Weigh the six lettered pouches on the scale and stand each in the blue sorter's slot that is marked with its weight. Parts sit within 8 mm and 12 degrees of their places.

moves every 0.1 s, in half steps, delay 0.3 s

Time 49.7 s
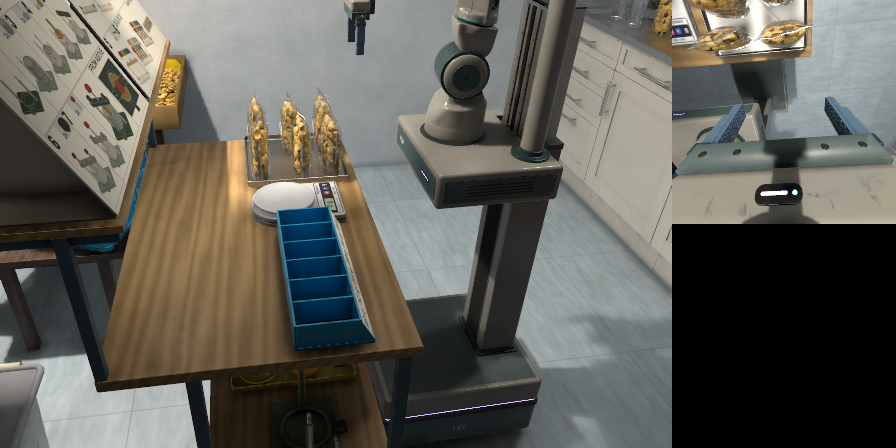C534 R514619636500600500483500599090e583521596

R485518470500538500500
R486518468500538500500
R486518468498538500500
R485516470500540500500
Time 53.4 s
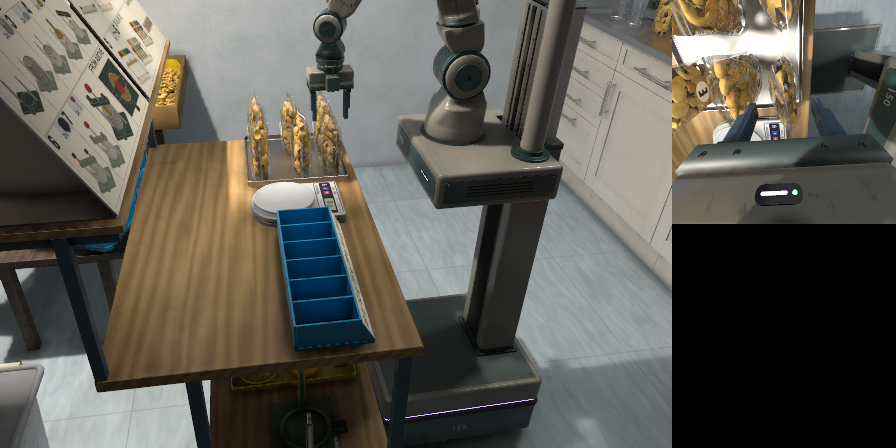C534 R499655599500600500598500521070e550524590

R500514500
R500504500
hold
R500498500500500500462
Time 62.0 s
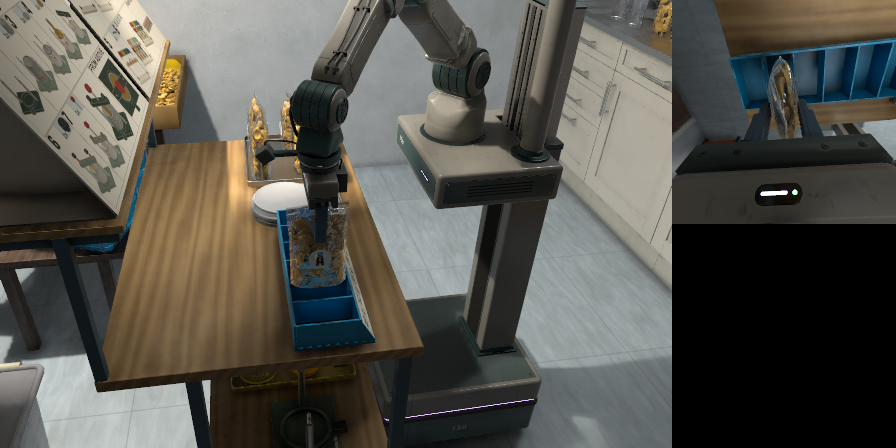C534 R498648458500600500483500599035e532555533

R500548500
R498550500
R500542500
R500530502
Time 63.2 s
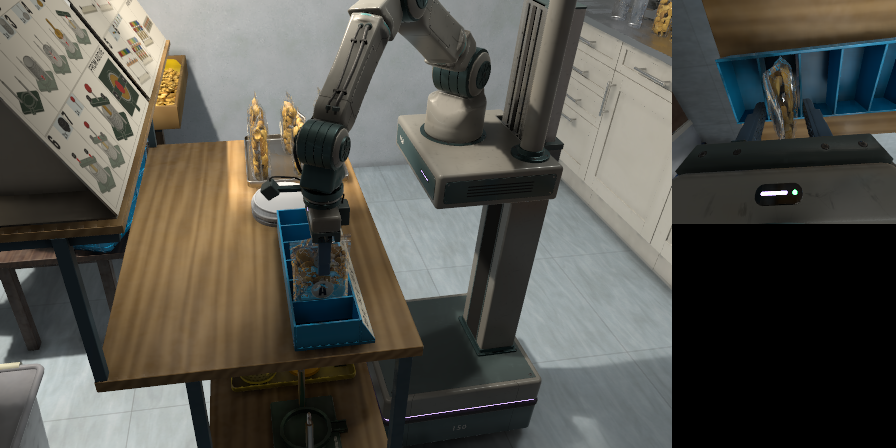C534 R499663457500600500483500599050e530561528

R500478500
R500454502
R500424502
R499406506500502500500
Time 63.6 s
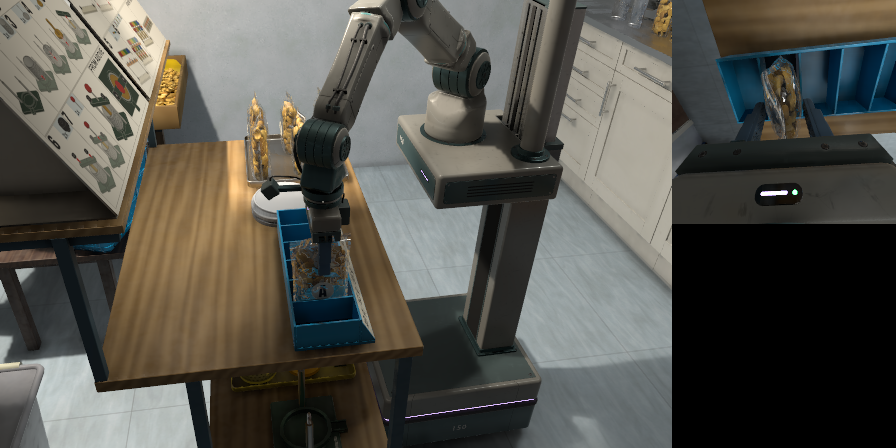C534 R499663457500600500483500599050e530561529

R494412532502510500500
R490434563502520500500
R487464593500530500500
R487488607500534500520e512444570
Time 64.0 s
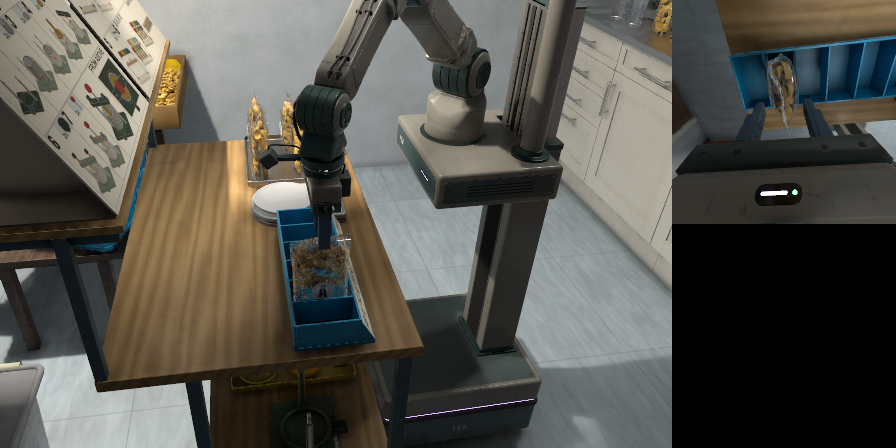C534 R499647458500600499484501599050e533555532

R486502615500536500500
R484506617500538498500
R484504617500538498500
R484504617500538500500
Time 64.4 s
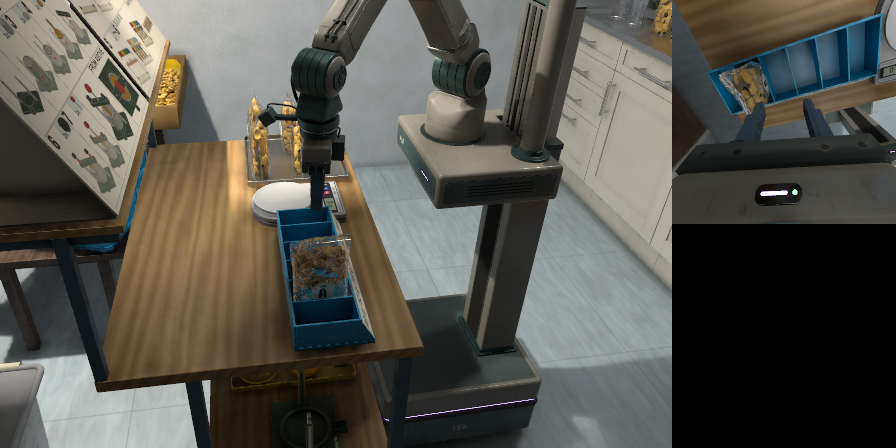C534 R496640477500600500505500600050e536543544

R484504615502538500500
R486504615502538500500
R484502615500538500500
R484502617500536500500
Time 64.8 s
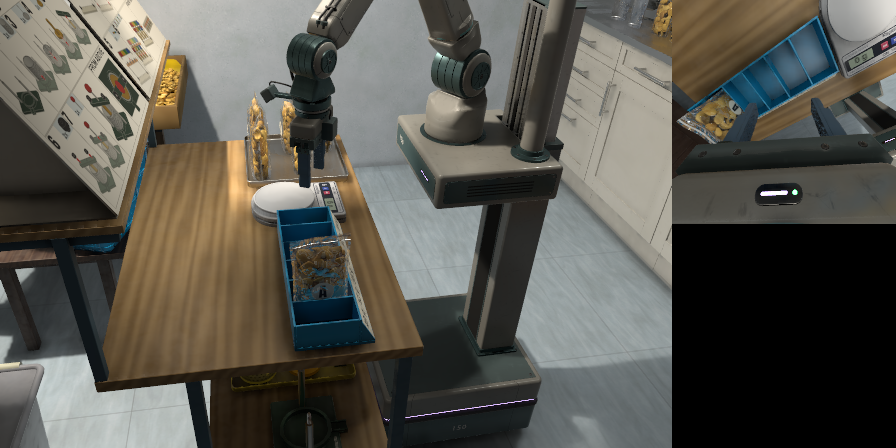C534 R492641501500600499532501595070e540535557

R484504617500536498500
R484504615500538498500
R484504615502538500500
R484502617502538500500
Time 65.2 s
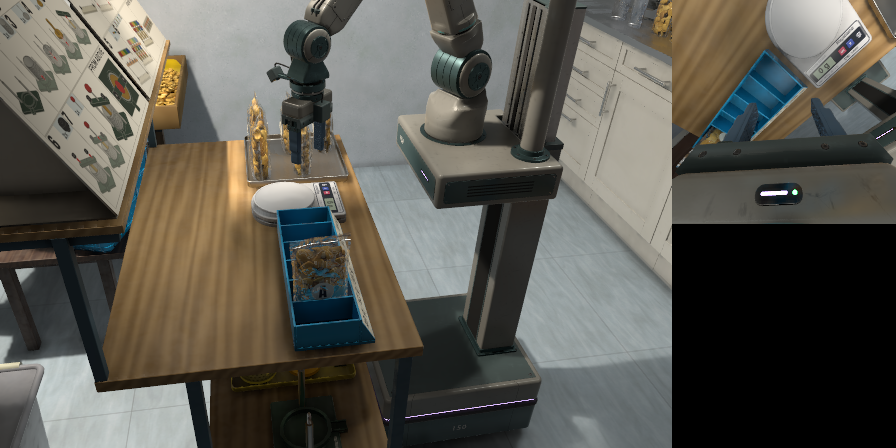C534 R488642525500600500556501583070e544530567

R484502615500538500500
R484504615500538500500
R484504615500536500500
R486504615502536500500
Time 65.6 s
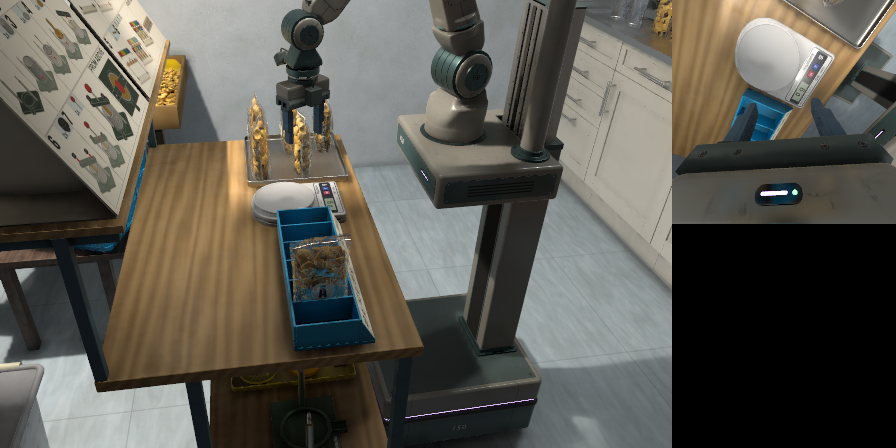C534 R485642549500600500577500564070e547527575

R484504615502538500500
R485504613500538500500
R486502601500532500500
R488502583500526500500
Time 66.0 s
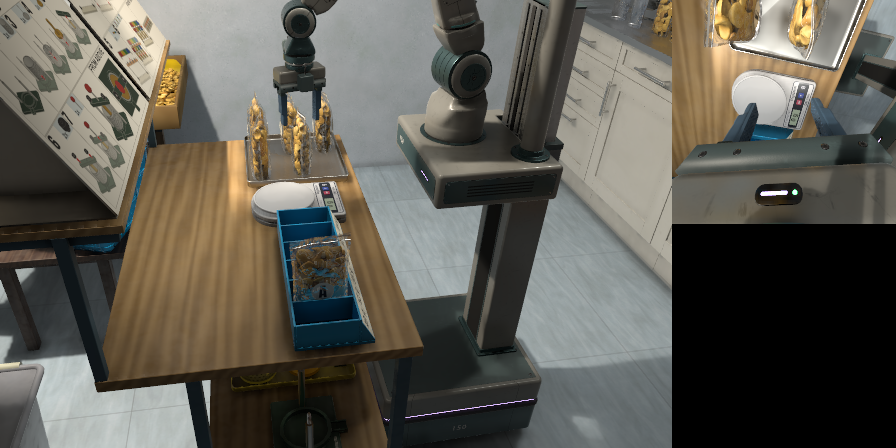C534 R481643573500600500591500542070e547526582

R491502559502520500500
R493502539502514500500
R498500520
R499500508500502500500
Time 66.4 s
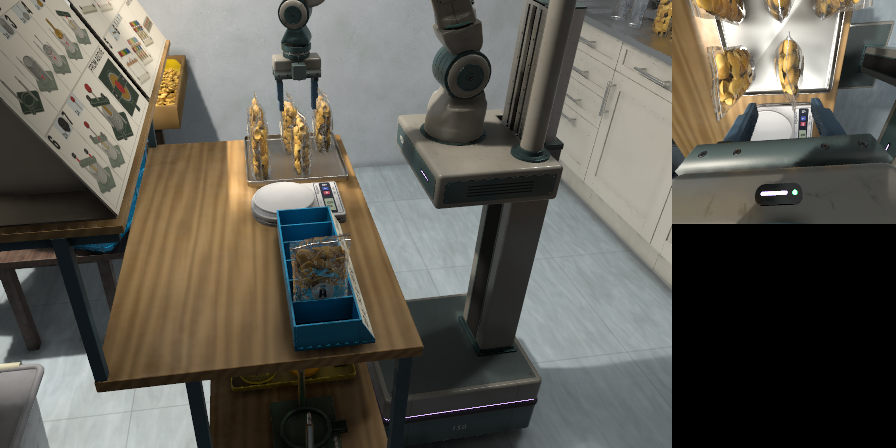C534 R478644592500600499598500521070e545526586

hold
hold
R506514503500502500500
R509532505500504500500
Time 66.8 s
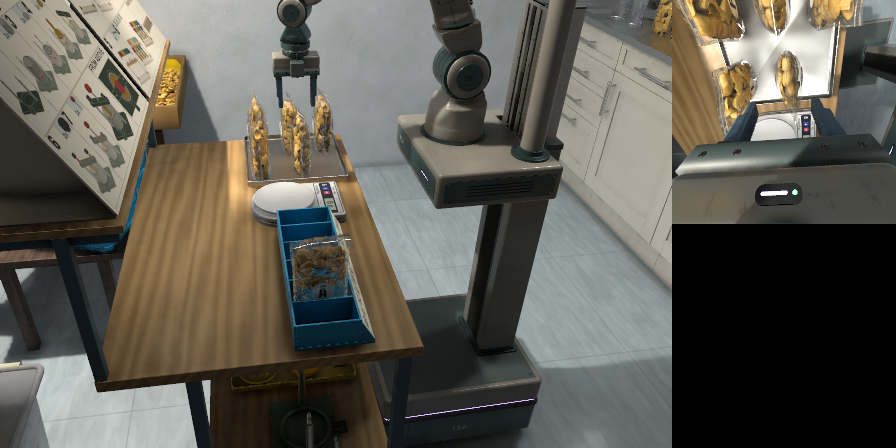C534 R478644596500600500599500516070e544527587

R509554507500506500500
R507566507
R505568505500502500500
R502560500
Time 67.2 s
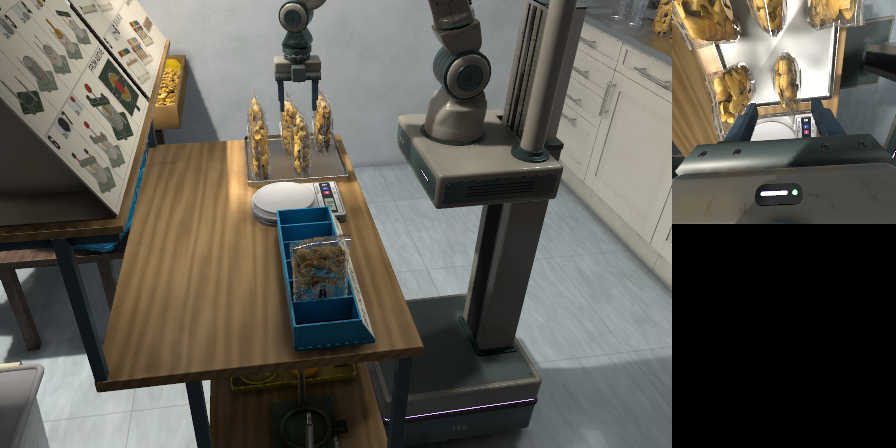C534 R479648597500600500599500514070e542527587

R500546500
R500530500
R500514500
hold
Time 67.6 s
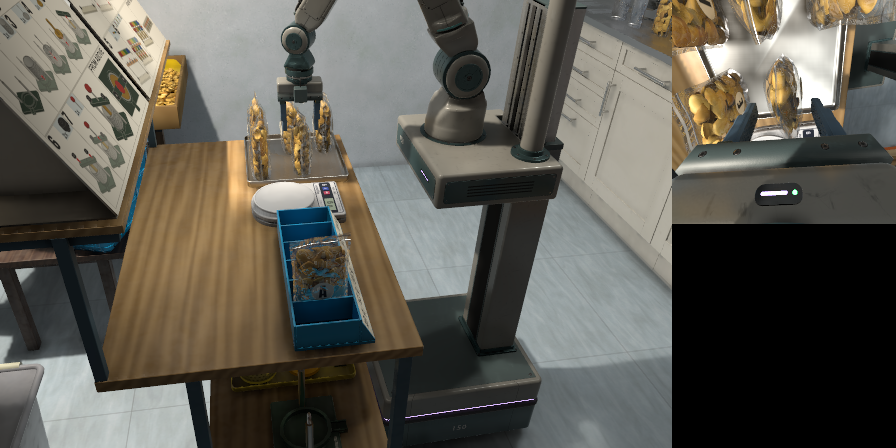C534 R480661598500600500599500513070e533531587

R500500500
R500500500500500500463
hold
hold
hold
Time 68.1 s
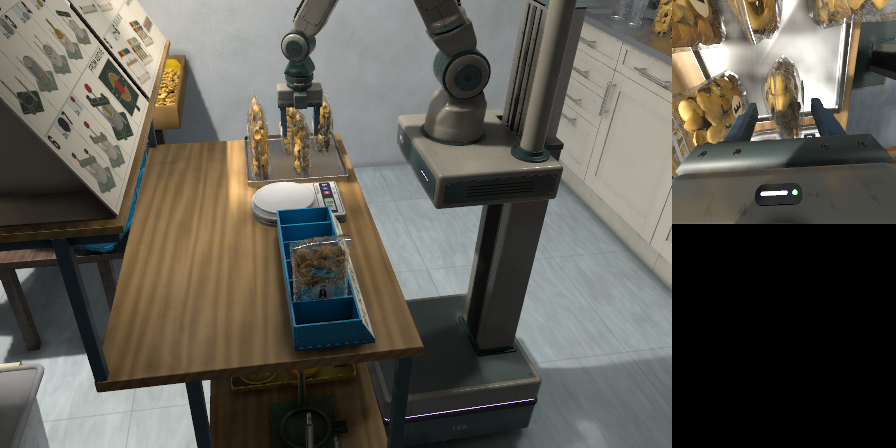C534 R480664598500600500599500513070e530533587

hold
hold
hold
hold
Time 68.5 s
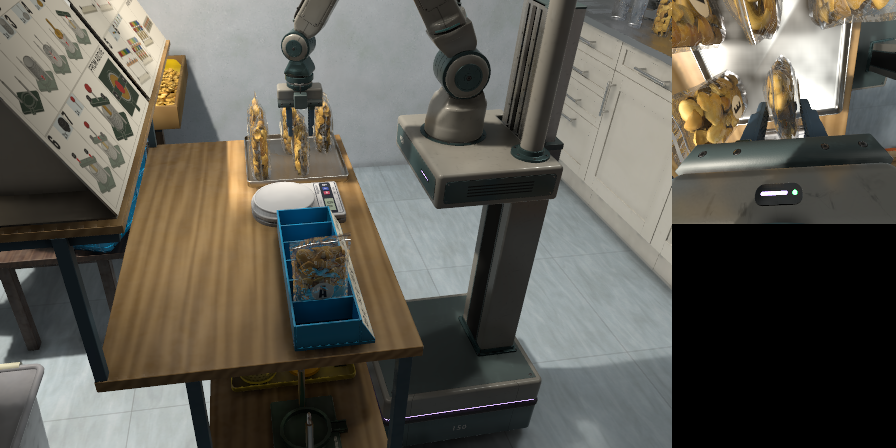C534 R480664598500600500599500513039e530533587

R500484500
R500464498500500500496
R499438492
R499428478500498500500
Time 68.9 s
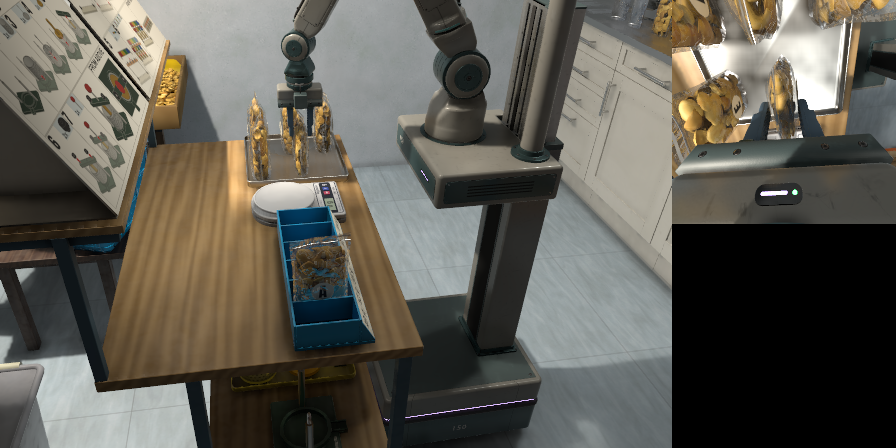C534 R480664598500600500599500513036e530533587

R492444447500492500500
R490472418500486500500
R486492400500484498500
R484498395500484500500
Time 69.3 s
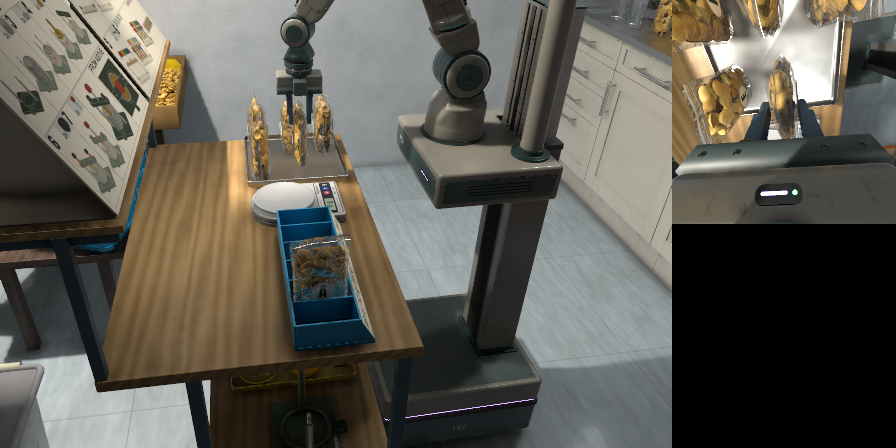C534 R479653596500600500599500513035e538529586

R486500398500486500500
R486498398500486500500
R486500400500484500500
R485502406498484500500
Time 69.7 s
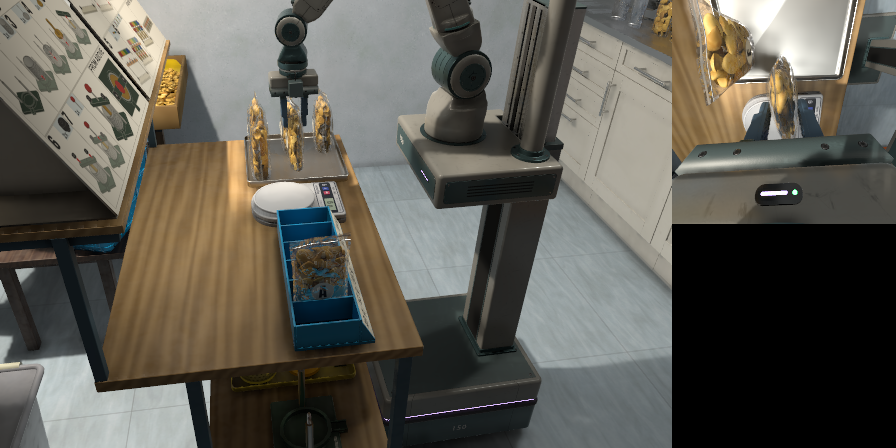C534 R477650577500600500597500523035e540529580

R489514424498488500500
R492526445
R496532469500496502500
R497526490
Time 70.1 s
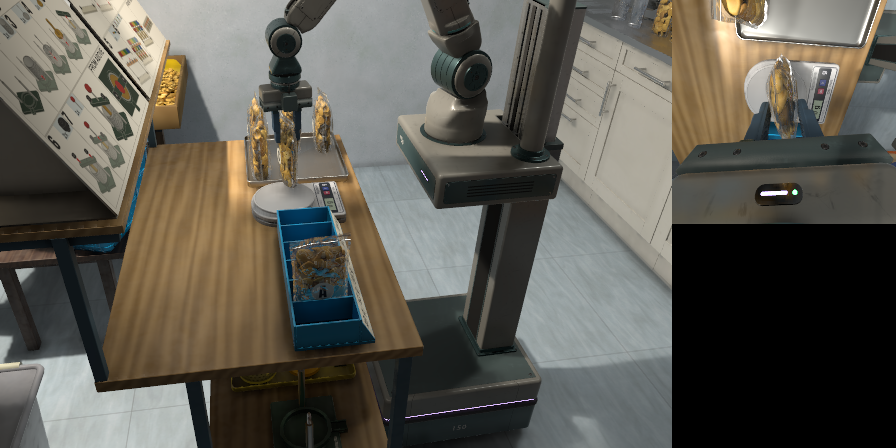C534 R475650556500600500594500534035e537531573

R500516500
R502504502500500500528
R502504502
hold
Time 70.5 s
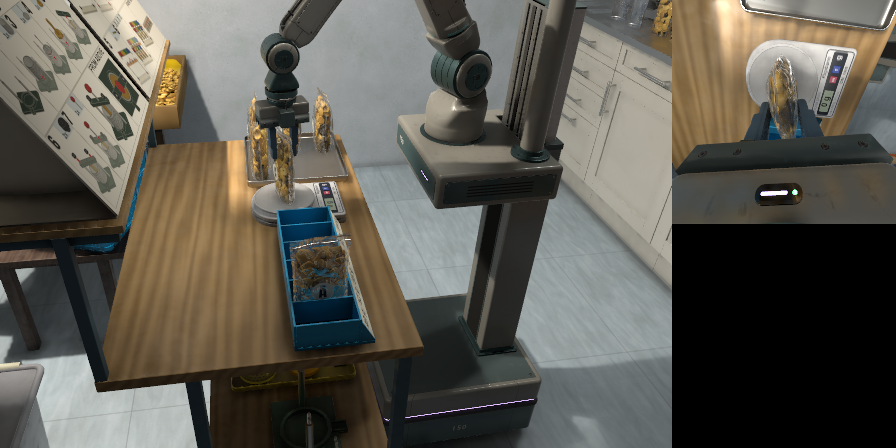C534 R473656548500600500593500537035e533534568

hold
hold
hold
hold
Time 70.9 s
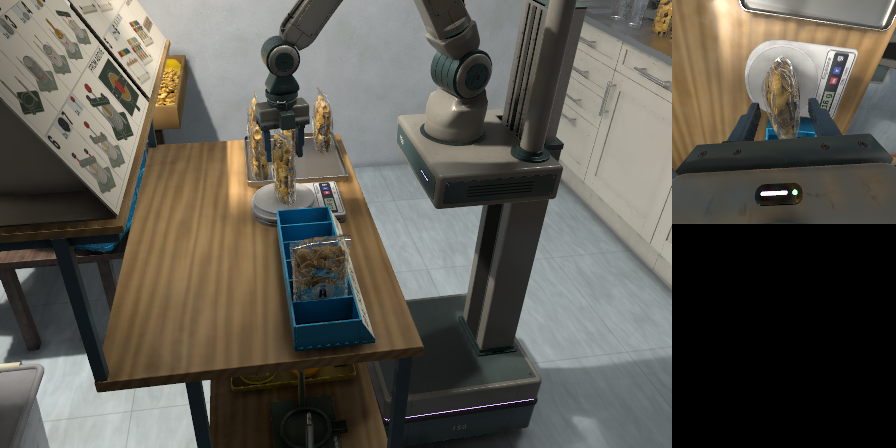C534 R474656548500600500593500537063e533534568

hold
hold
hold
hold
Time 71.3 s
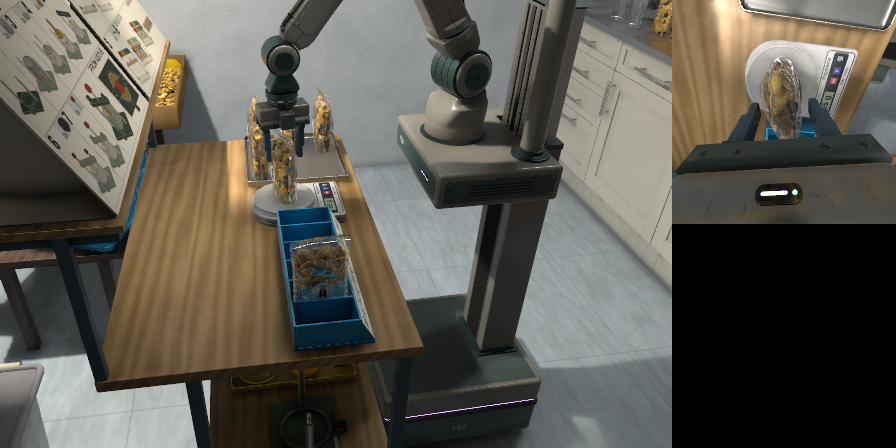C534 R474656549500600500593500537063e533534568

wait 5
R500500500500500500470
hold
hold
hold
R500492500
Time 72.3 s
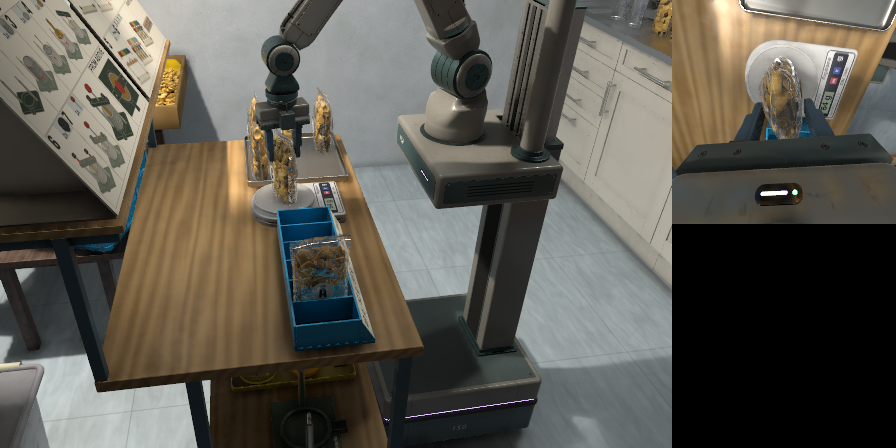C534 R474656549500600500593500537047e533534568

R500476500
R502462496500494500500
R508460487500482500500
R511468477500470500496
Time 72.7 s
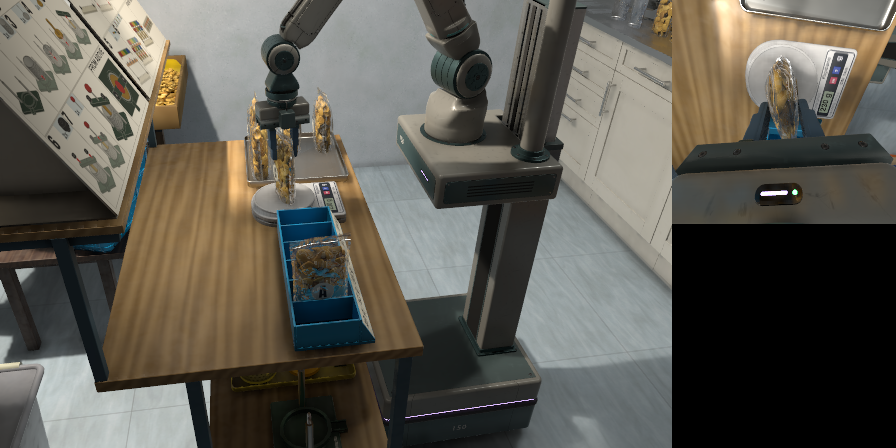C534 R474655548500600500593500537036e533534568

R511480471500464500500
R514488469500462498500
R512492469500462500500
R512492469500460500500
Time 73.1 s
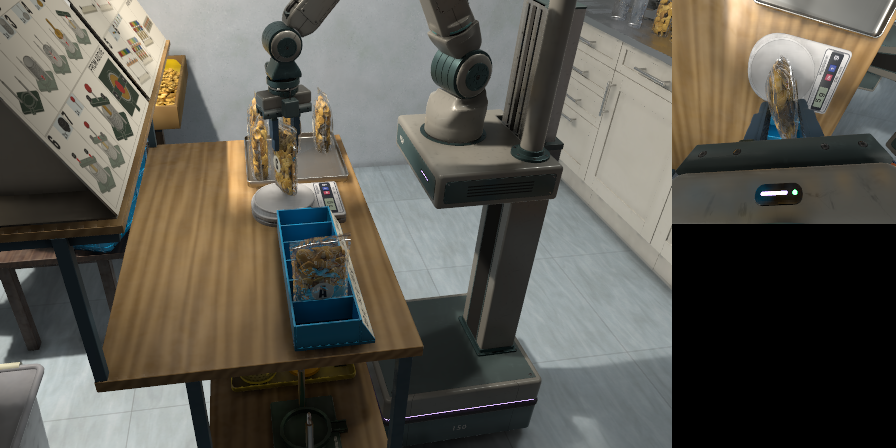C534 R475648545500600500586500550035e538532570

R513490471500460500500
R513490471500462500500
R514492469500462500500
R514494469500462500500
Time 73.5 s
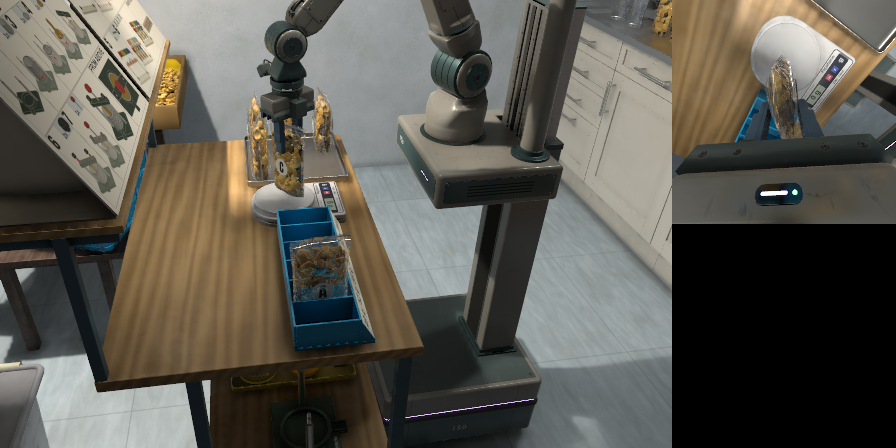C534 R478646539500600500569500573035e539531570

R514494469500462500500e498500504
R513494471500462500500
R513494471500460498500
R514496469500460498500
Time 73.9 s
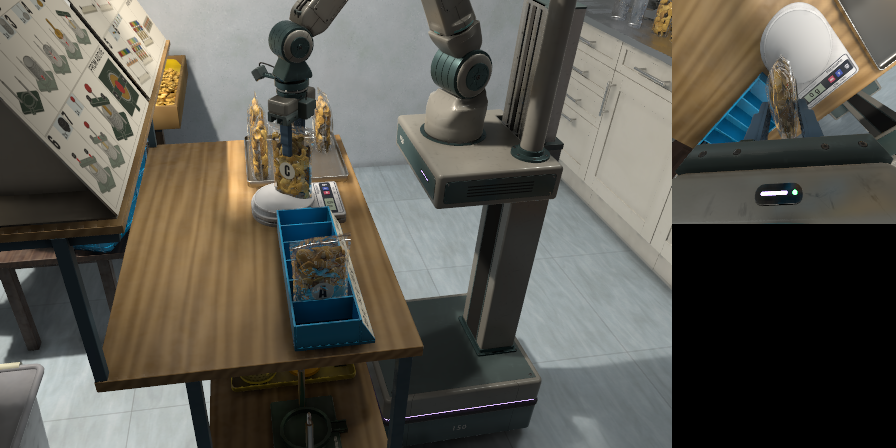C534 R481645533500600500546500589035e540531569

R514498467500462500500
R514500469500462500500
R514500469500462500500
R511502471500464500500
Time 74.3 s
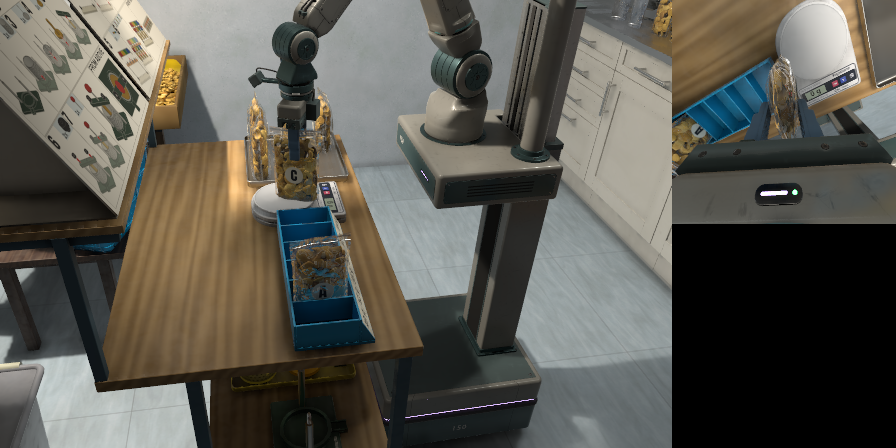C534 R484644526500600500520500598035e539531569

R511504475500468500500
R508506481500474500500
R506510487500482500500
R503512490498490500500
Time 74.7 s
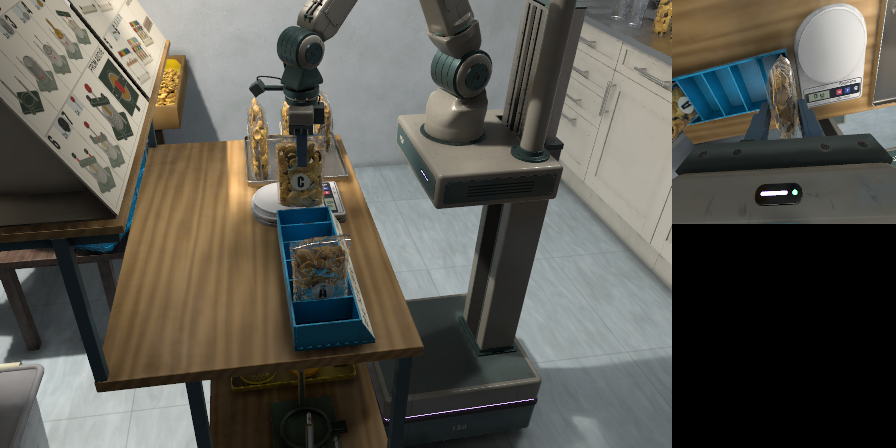C534 R486644520500600500494500600035e539531568

R502508496
hold
hold
hold
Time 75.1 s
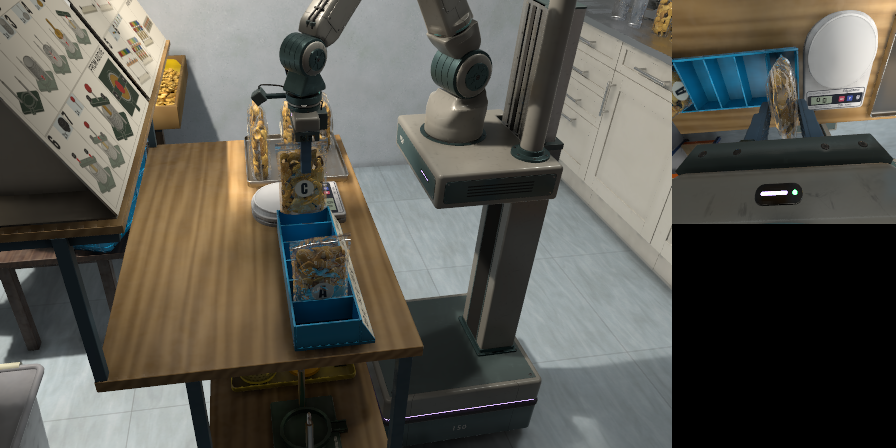C534 R488646517500600500482500598035e537532567

R502510500
R506522503
R504534502
R502540500
R500548500
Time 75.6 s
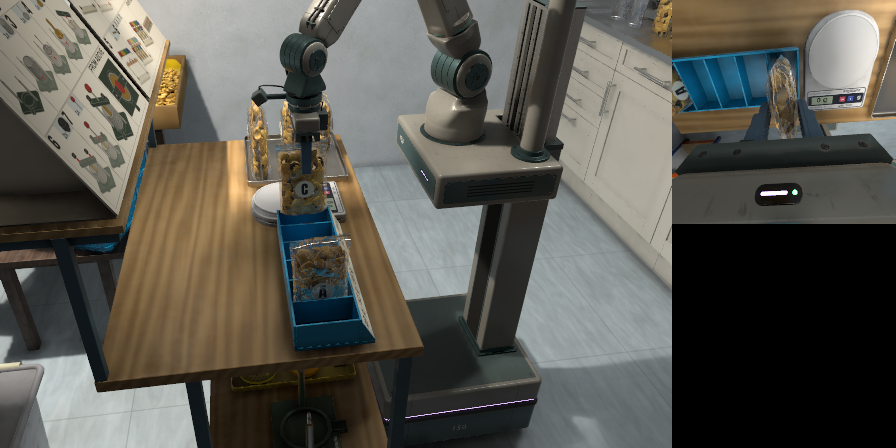C534 R488647518500600499482501598035e537533567

R500554500
R500548500
R500534500
R500516500
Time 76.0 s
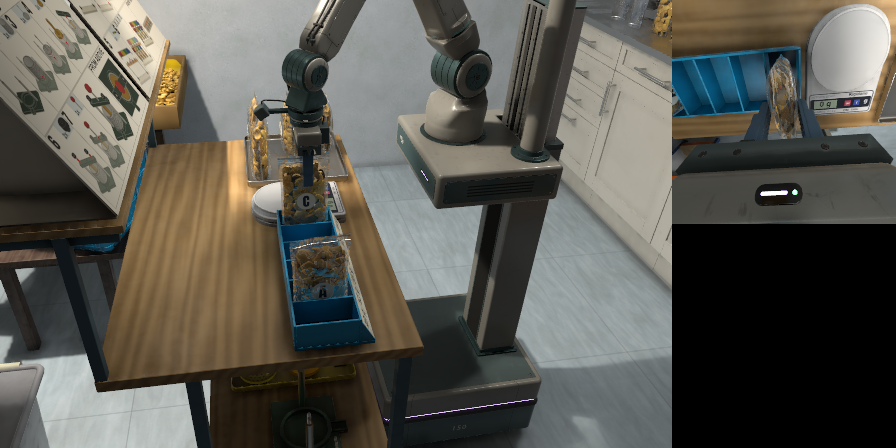C534 R488655518500600500482500598035e534535564

hold
R500500500
hold
R500500500500500500515
